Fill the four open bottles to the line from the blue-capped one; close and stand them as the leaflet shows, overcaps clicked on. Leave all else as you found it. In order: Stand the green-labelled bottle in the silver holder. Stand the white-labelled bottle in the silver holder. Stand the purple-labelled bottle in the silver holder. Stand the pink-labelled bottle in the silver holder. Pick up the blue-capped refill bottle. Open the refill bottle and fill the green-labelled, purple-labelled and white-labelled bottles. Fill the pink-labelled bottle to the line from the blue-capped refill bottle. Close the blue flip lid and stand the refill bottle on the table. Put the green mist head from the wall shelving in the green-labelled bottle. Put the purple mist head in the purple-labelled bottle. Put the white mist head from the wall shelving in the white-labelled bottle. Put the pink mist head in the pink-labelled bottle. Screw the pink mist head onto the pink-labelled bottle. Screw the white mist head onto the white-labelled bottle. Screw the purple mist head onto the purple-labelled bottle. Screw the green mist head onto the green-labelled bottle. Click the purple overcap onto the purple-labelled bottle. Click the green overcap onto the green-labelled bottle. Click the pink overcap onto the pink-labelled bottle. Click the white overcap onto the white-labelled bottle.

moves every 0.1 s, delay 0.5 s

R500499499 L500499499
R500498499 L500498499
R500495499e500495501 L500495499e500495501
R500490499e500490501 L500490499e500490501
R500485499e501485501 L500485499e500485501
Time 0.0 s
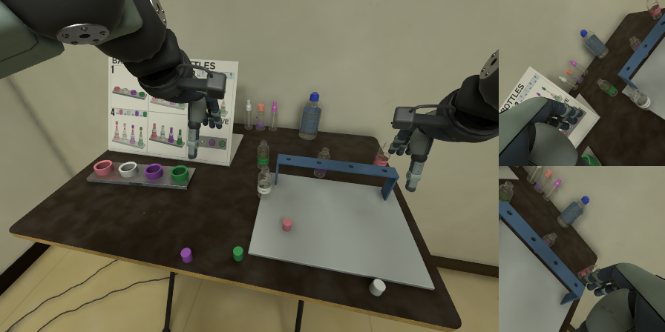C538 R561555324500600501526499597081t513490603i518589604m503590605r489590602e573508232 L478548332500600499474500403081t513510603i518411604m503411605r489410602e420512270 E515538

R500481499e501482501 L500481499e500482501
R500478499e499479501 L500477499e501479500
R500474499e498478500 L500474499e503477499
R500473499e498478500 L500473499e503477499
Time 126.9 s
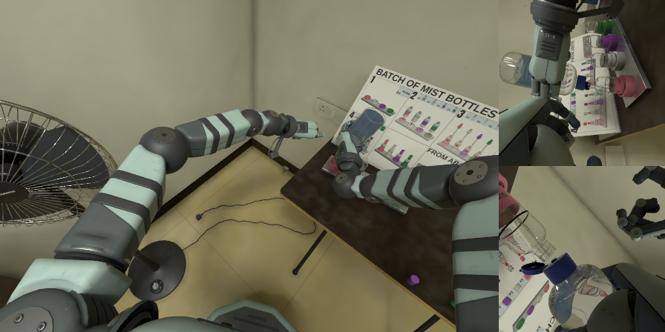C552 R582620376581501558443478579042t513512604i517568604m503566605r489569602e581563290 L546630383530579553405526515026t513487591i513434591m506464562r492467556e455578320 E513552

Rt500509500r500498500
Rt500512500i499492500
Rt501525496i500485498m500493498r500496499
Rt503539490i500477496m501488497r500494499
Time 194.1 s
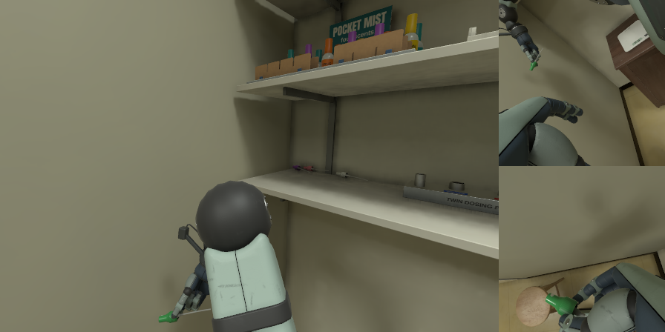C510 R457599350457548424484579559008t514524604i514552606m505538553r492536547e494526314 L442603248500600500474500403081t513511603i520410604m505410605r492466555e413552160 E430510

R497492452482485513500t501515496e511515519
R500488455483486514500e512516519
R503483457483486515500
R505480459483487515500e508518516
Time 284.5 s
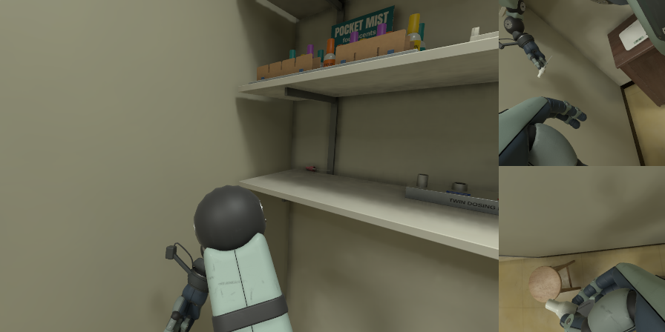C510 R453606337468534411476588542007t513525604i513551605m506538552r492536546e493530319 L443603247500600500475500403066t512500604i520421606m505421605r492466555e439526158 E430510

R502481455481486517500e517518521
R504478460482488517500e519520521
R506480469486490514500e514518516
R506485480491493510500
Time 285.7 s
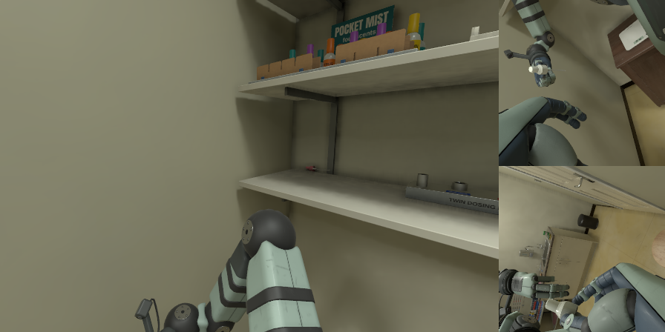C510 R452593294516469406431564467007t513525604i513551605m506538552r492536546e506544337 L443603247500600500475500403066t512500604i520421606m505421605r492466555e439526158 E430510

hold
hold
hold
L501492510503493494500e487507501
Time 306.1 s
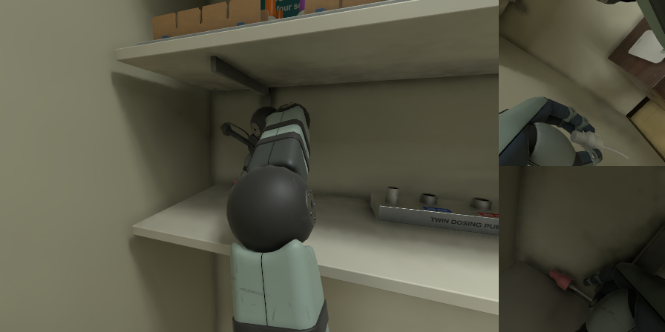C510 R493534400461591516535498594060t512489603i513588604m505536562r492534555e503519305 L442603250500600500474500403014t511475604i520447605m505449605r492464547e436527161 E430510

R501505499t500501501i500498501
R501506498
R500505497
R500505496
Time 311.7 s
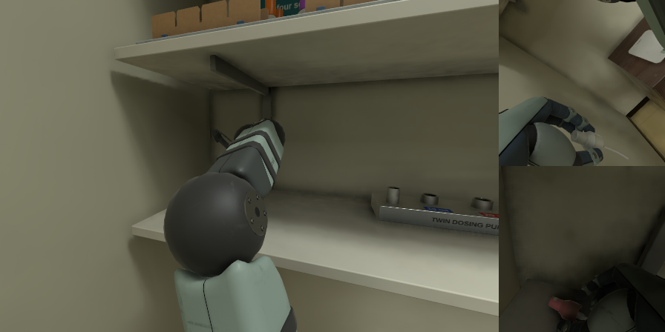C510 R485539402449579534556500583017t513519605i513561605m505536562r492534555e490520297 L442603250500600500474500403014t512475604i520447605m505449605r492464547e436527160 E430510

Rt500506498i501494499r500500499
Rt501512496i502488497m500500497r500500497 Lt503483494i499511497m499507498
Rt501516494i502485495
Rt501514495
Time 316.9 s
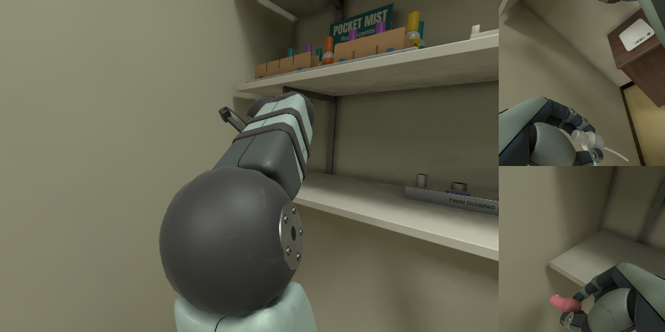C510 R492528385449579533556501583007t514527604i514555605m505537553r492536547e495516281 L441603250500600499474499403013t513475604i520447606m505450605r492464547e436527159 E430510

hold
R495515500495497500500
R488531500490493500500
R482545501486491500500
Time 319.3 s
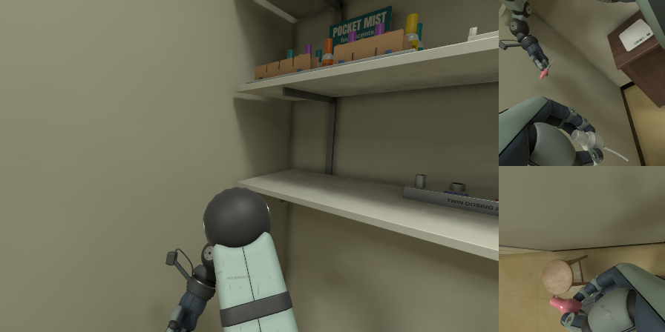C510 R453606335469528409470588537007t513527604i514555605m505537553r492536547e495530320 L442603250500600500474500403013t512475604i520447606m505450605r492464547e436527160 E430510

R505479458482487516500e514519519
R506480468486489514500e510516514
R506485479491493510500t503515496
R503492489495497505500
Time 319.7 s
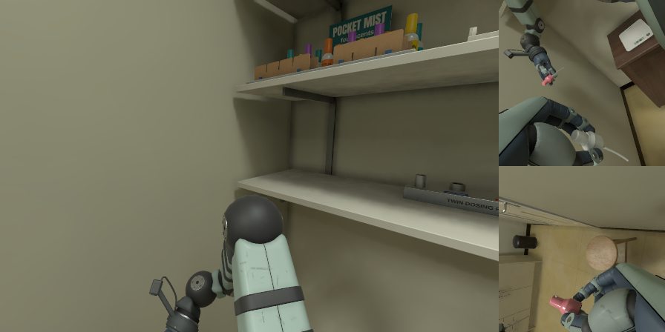C510 R450604313489497401448586503007t513527604i514555605m505537553r492536547e500536328 L442603250500600500474500403013t512475604i520447606m505450605r492464547e436527160 E430510

R501497495
hold
hold
hold
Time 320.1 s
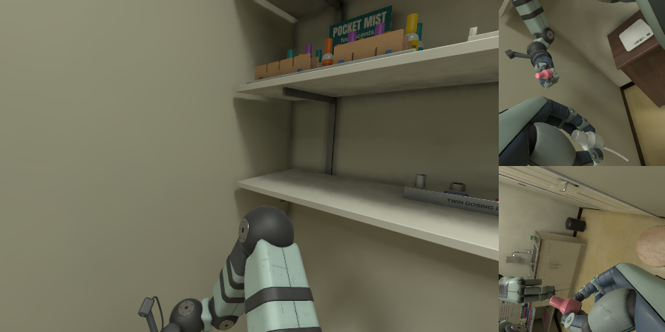C510 R452596296512472405433568472007t513527604i514555605m505537553r492536547e505543335 L442603250500600500474500403013t512475604i520447606m505450605r492464547e436527160 E430510

hold
R501500499t500515495
R500501499
hold
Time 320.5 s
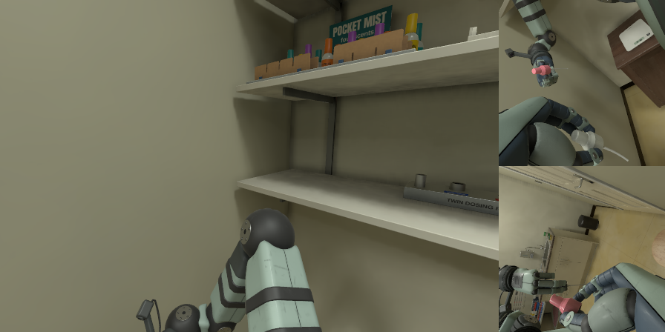C510 R453593294516469406431564467007t514527605i514555605m505537553r492536547e505544337 L442603250500600500474500403013t512475604i520447606m505450605r492464547e436527160 E430510

hold
Lt501484495i499513495
R501499498
B499502502
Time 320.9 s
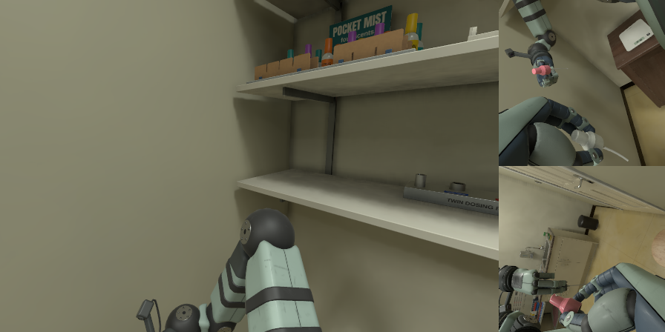C510 R453593294516469406431564467007t514527605i514555605m505537553r492536547e505544337 L442603250500600500474500403013t512475604i520447606m505450605r492464547e436527160 E430510

Lt503483495i497511496 B495506507
B488511515
B482517523
B476523531
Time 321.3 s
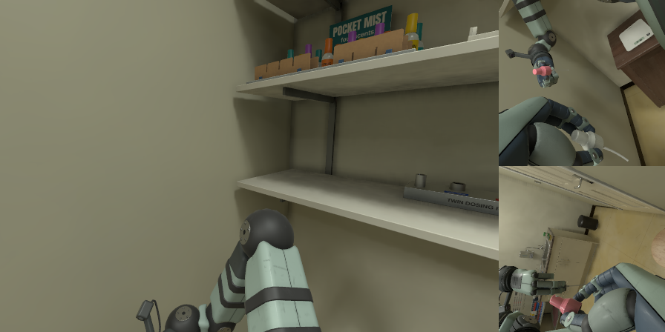C510 R453594294516469406431564467007t513527605i514555605m505537553r492536547e505544337 L442603250500600500474500403013t512475604i520448606m505450605r492464547e436527160 E430510

B471529538
B465533545
B461537550
Lt505482494 B456540555
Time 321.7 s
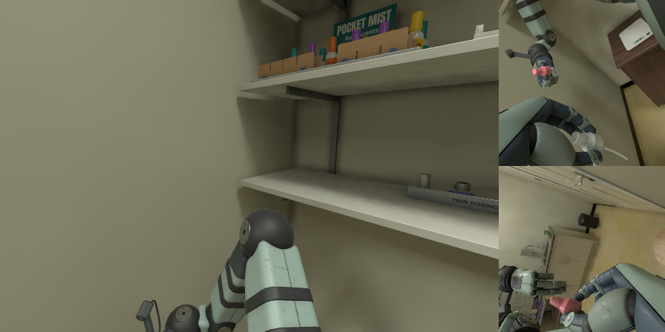C510 R453594293516468406431564467007t513527605i514555605m505537553r492536547e506543333 L442603249500600499474499403013t511475604i520449605m505450605r492464547e439527155 E430510

B453543560
B451544562
B449547565
B448548566
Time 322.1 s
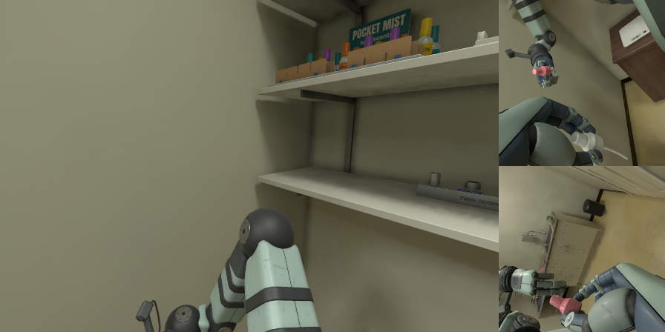C510 R453594293516469406431564467007t513527605i514555605m505537553r492536547e505544333 L442603249500600500474500403013t511475604i520449605m505450605r492464547e440527155 E430510

B448547566
B448547566
B450546564
B452544561
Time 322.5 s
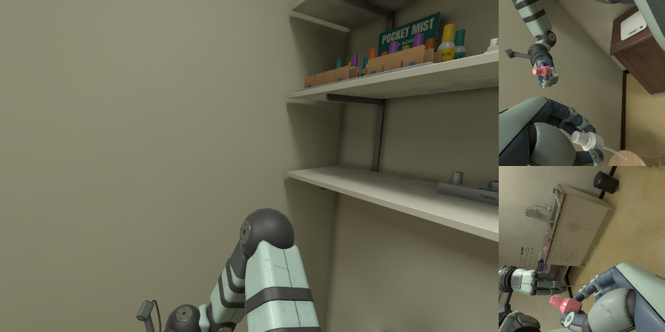C510 R453594293516469406431564467007t513527605i514555605m505537553r492536547e506544336 L442603249500600500474500403013t512475604i520448605m505451605r492464547e437527160 E430510

B455541557
B459538553
B464534546
B468530541
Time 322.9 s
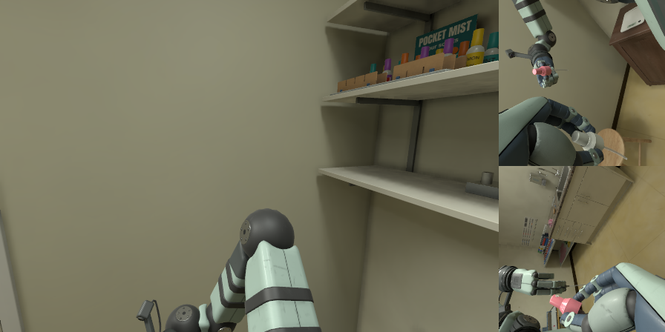C510 R453594294516469406431564467007t513527605i514555605m505537553r492536547e506544337 L442603250500600500474500403013t513475604i520448605m505451605r492464547e437527161 E430510

B474525534
B480520527
B486514519
B492508511
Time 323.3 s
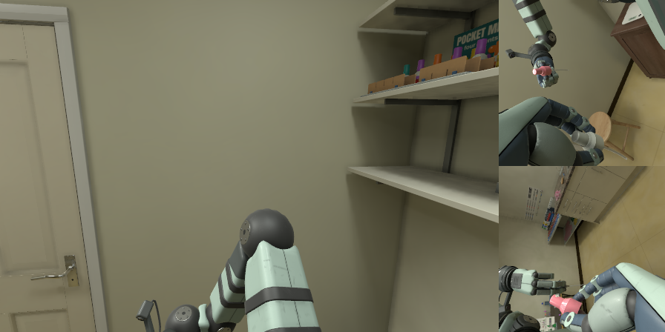C509 R453594294516469406431564467007t513527605i514555605m505537553r492536547e504544336 L442603250500600500474500403013t513475604i520448605m505451605r492464547e438527158 E430510

B497504504
B500506505
B501513512
B501522521
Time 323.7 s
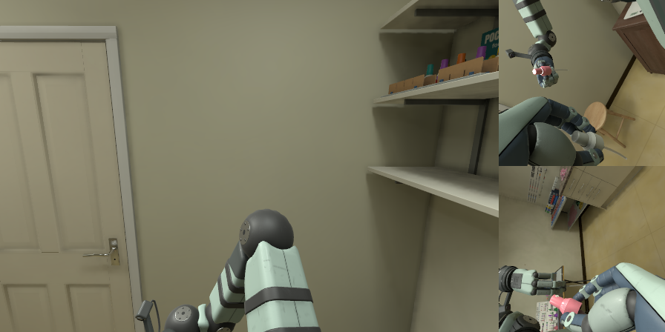C509 R452594294516469406431564467007t513527605i514555605m505537553r492536547e505544338 L441603250500600500474500403013t513475604i520448605m505451605r492464547e436528162 E430510

B501531529
B501539537
Lt503482494m500505498 B500545543
B500551548
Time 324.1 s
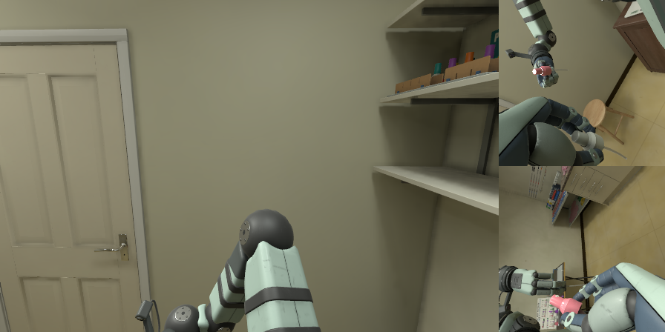C510 R452594294516468406431564467007t513527605i514555605m505537553r492536547e503544335 L441603249500600499474499403013t513475604i520448605m505451605r492464547e435527158 E430510

B500556552
B500561558
B499564561
B499567563
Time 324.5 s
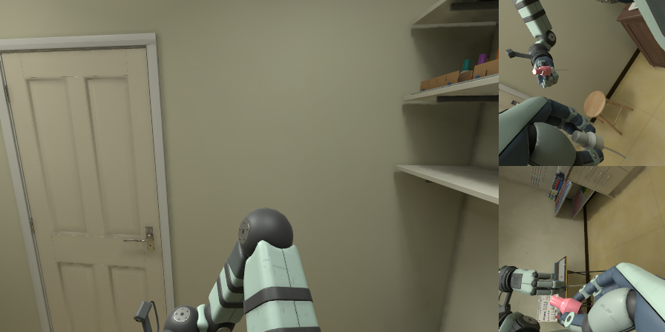C510 R452594293516469406431564467007t513527605i514555605m505537553r492536547e504543335 L441603248500600500474500403013t513475604i520448605m505451605r492464547e436528158 E430510

B499570566
B499570567
B499569566
B499567563
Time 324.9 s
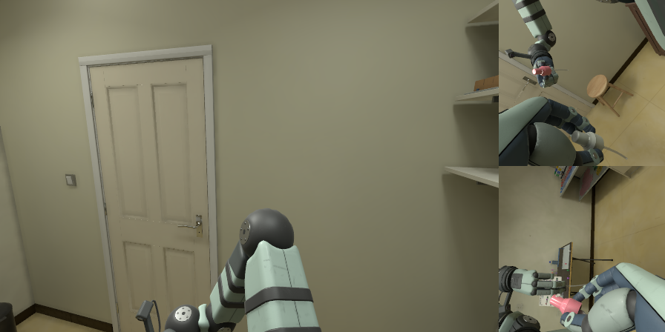C510 R453594293516469406431564467007t513527605i514555605m505537553r492536547e501544332 L442603249500600499474499403014t512475604i520448605m505450605r492464547e436527154 E430510

B499566562
B499561558
B500558556
B500552550
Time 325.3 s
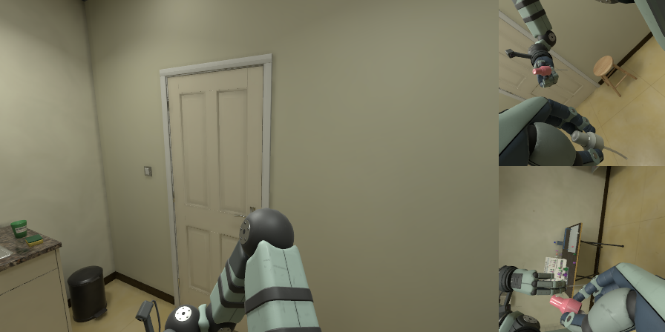C510 R453594293516469406431564467007t513527605i514555605m505537553r492536547e506544336 L442603249500600500474500403014t512475604i520448605m505450605r492464547e437527160 E430510

B500547544
B500540538
B501533531
B501525524
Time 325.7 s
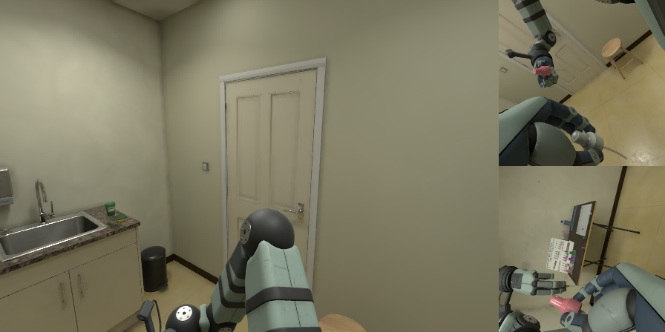C510 R453594294516469406431564467007t513527605i514555605m505537553r492536547e506544337 L442603250500600500474500403014t512475604i520448605m505450605r492464547e437527160 E430510

B501517516
B500508508
B502504504
B506505508
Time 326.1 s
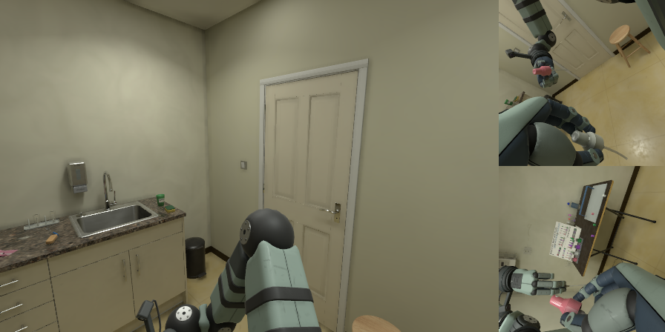C510 R453594294516469406431564467007t513527605i514555605m505537553r492536547e506544338 L442603250500600500474500403013t512475604i520448605m505450605r492464547e437527161 E430510

B513511515
B519517524
B525523532
B530528539
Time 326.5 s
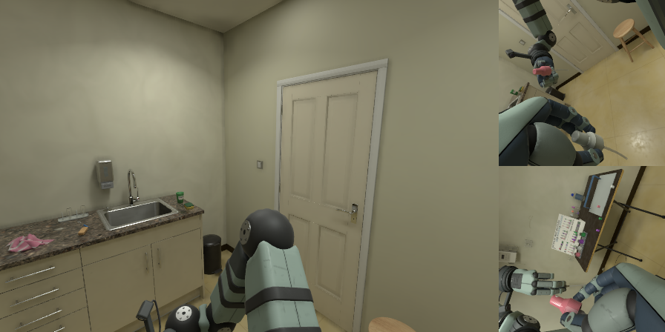C509 R453594294516469406431564467007t513527605i514555605m505537553r492536547e506544338 L442603250500600500474500403014t512475604i520448605m505450605r492464547e437527161 E430510

B535533545
B540538552
B543540556
B546543560
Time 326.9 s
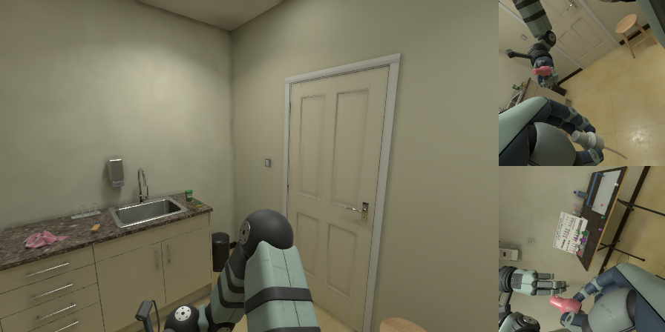C510 R452594293516468406430564467007t513527605i514555605m505537553r492536547e502544335 L441602249499600499474499403014t512475604i520448605m505450605r492464547e433527158 E430510

Rt502515495 B548546563
B550549565
B551550567
B551550568
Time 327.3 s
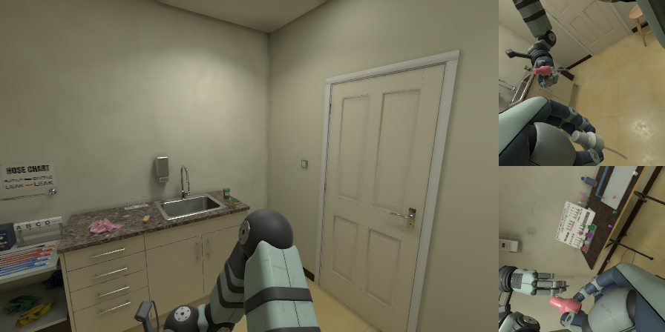C510 R452594293516469406431564467007t513527605i514555605m505537553r492536547e504544336 L441603249500600500474500403014t512475604i520448605m505450605r492464547e436527159 E430510

B549548566
B549548564
B547545561
B543542557
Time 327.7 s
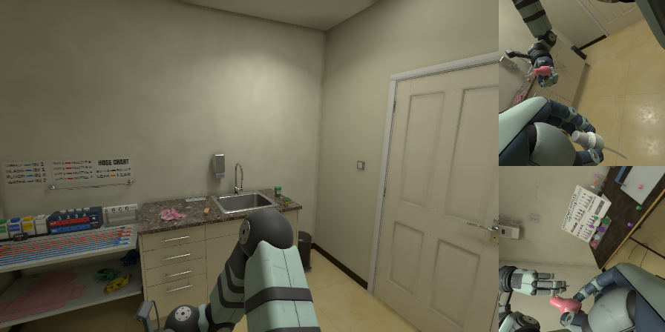C510 R453594293516469406431564467007t514527605i514555605m505537553r492536547e498544334 L441603249500600500474500403014t512475604i520448605m505450605r492464547e434527155 E430510

B540539554
B537535548
B531528540
B527524534
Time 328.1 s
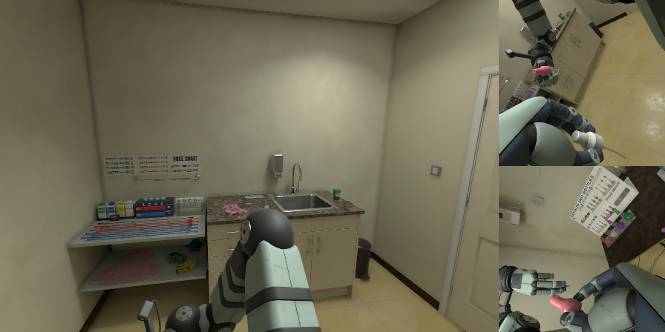C510 R453594294516469406431564467007t514527605i514555605m505537553r492536547e506544336 L442603249500600500474500403014t512475604i520448605m505450605r492464547e437527160 E430510

B521519527
B515513519
B508507511
hold
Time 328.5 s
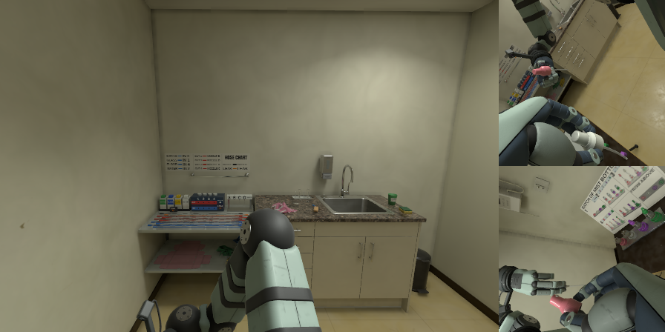C510 R454594294516469406431564467007t514527605i514555605m505537553r492536547e503544336 L442603250500600500474500403014t512475604i520448605m505450605r492464547e437527159 E430510

hold
hold
R500502500 L500502500
R498507498e499509501 L498508498e498508501
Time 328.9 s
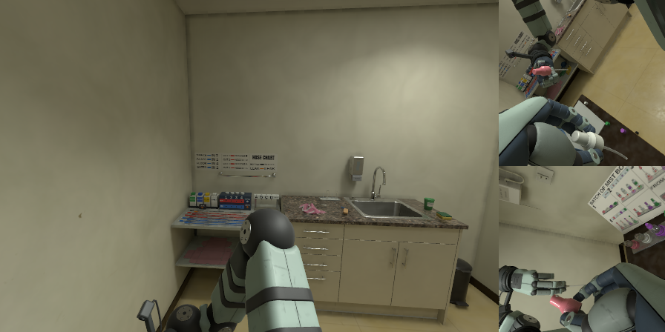C510 R454594294516469406431564467007t514527605i514555605m505537553r492536547e506544337 L443603250500600500474500403014t512475604i520448605m505450605r492464547e438527160 E430510

R498513497e500515500 L498514498e500515500
R500518498e501520500 L500519498e500520500
R502522499e499522501 L502522499e499521501
R502526499e497525502 L503525499e497522502
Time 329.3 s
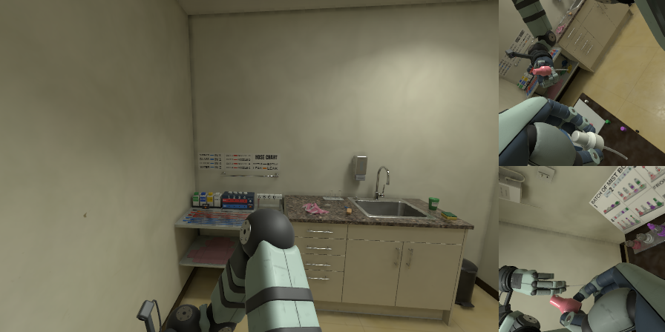C510 R453594294516469406431564467007t514527605i514555605m505537553r492536547e505544336 L442602250500600500474500403014t512475604i520448605m505450605r492464547e436527160 E430510

R501523499e498523502 L501523499e498521501
R500521499e499522501 L500521498e499521501
R500519498e500521500 L500519498e500520500
R501520498e500521500 L501520498e500521500
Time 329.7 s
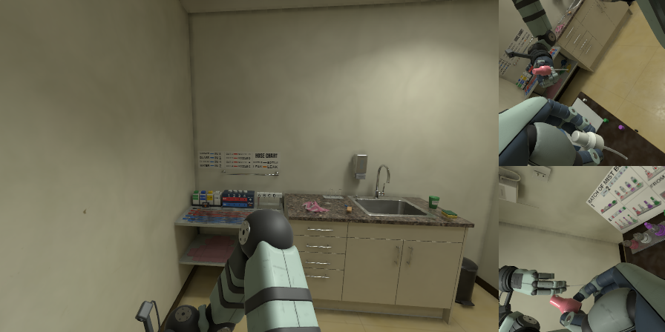C510 R453594294516469406431564467007t514527605i514555605m505537553r492536547e505544337 L442603250500600500474500403013t512475604i520448605m505450605r492464547e437527161 E430510

R502520498e500521500 L501520498e499521501
R501519498e500521500 L501519499e499520500
R501519499e500521500 L501519499e500520500
R501519499e500521500 L501519499e500521500
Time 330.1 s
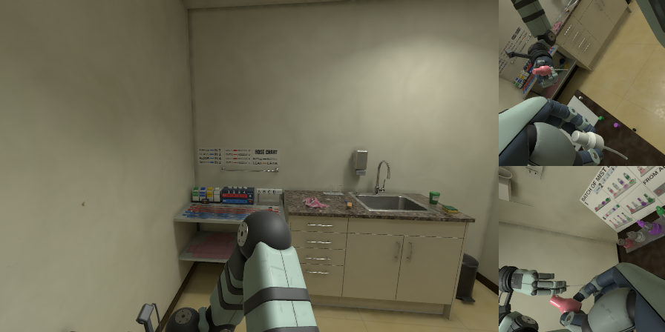C510 R453596294516469406431564467007t514527605i514555605m505537553r492536547e504546337 L442604250500600500474500403013t512475604i520448605m505450605r492464547e436529161 E430510

R501520498e500522500 L501520498e499522500
R501520498e500522500 L500521498e499522500
R500520498e500522501 L500521498e500521501
R500520499e499522501 L501520499e500521501
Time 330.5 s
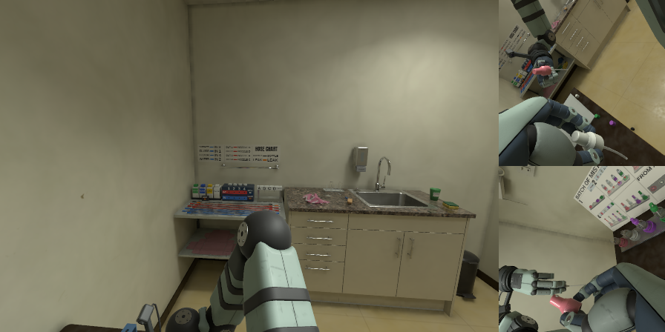C510 R453596294516469406431564467007t514527605i514555605m505537553r492536547e504545337 L442604250500600500474500403013t512475604i520448605m505450605r492464547e435528161 E430510

R501518499e500521500 L501518499e500521500
R501515499e503519499 L501515499e501520498
R501509498e502513499 L501508499e501514498
L501503498e500506500
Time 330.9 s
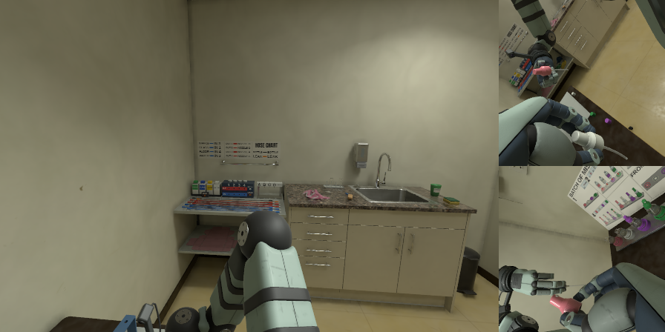C510 R453595294516469406431564467007t514527605i514555605m505537553r492536547e504545337 L442604250500600500474500403013t512475604i520448605m505450605r492464547e436528161 E430510

hold
hold
hold
Lt504482493i497512495m500504498
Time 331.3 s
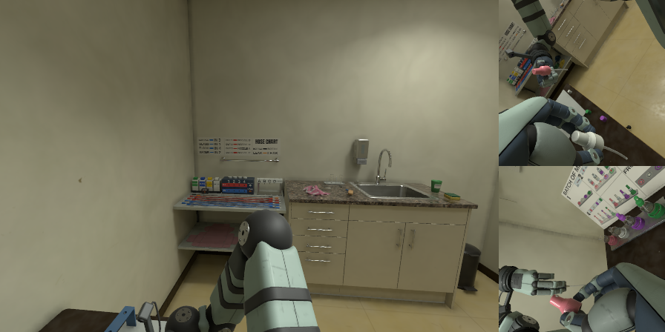C510 R453594294516469406431564467007t514527605i514555605m505537553r492536547e505544337 L442603250500600500474500403013t512475604i520448605m505450605r492464547e436527160 E430510

E503502
E520511
E548526
E582544
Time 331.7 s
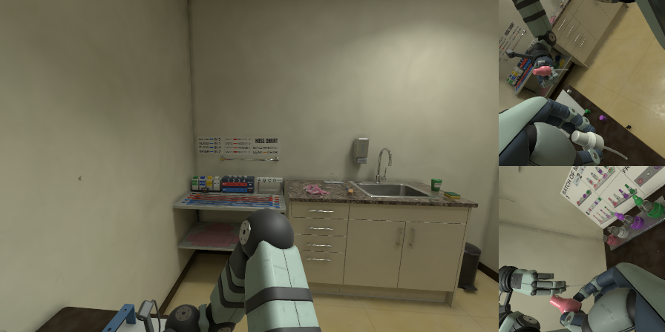C510 R453594294516469406431564467007t514527605i514555605m505537553r492536547e505544337 L442603250500600500474500403013t512475604i520448605m505450605r492464547e436527160 E430510

E613561
Lt502483495 E635574
E648581
E649581
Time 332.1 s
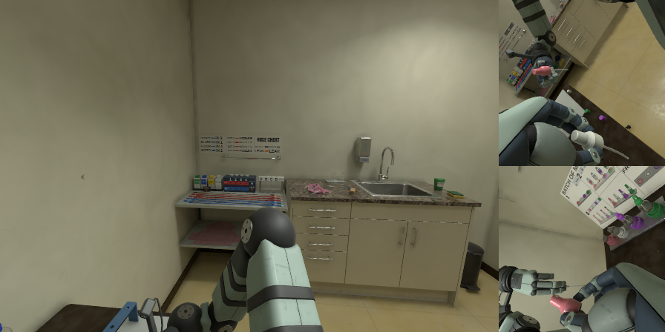C511 R456593296512469406429564470007t514527605i514555605m505537553r492536547e510544336 L443602252500600500470500405014t514475604i519447605m505450605r492464547e433527163 E432511

E638575
Lt501482494i499513496 E617563
E585546
E550527
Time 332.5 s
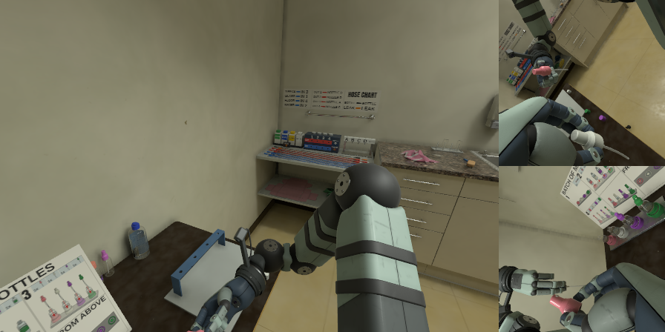C523 R486588307475469408423564499007t514527605i514555605m505537553r492536547e551538323 L457597271500600500435500424014t514475604i519447605m505450605r492464547e414522193 E455524

hold
hold
hold
hold
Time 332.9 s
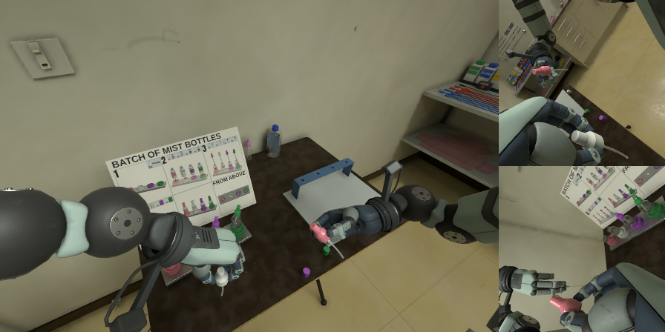C542 R533581302427469439437564543007t514527605i514555605m505537553r492536547e597531278 L489590289500600500403500474014t514475604i519447605m505450605r492464547e409515249 E490543

hold
hold
L494505514500497500500
L489511530500493500500
